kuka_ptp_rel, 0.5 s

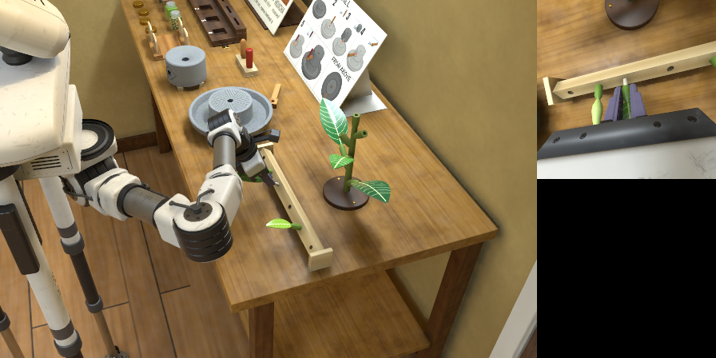R joints 58 102 -87 140 -108 76 80, 651 81 71, 48 6 -88, 11 -99 0, 13. Torso joints 547. Base. Camera 416 -1002 1088, 16 72 -68, 98 -21 1

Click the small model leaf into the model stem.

PTP_REL {A1 -8.35, A2 6.17, A3 6.58, A4 -13.92, A5 12.91, A6 9.58, A7 9.67}
GRIP(0.0)
